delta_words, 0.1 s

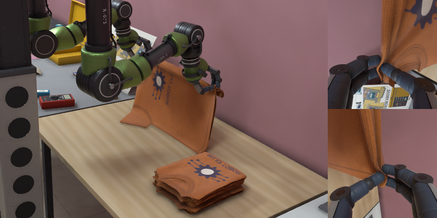R 204 521 1445, 64 62 46, 50 -78 37, 0, tips 0 -5 141, 12 8 144, -12 8 144. L -44 521 1788, 63 63 45, -51 78 -37, 0, tips 0 6 141, 12 -10 144, -12 -9 145. Base. Camera 770, 2 39 92, 100 -6 0

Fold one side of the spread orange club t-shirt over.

R right 4 up 31 away 2 tipaway 3 tipright 5t500520487i500482491m500481491 L right 3 up 31 away 3 tipaway 3 tipright 4t500478486i500520490m500520490 B500500500
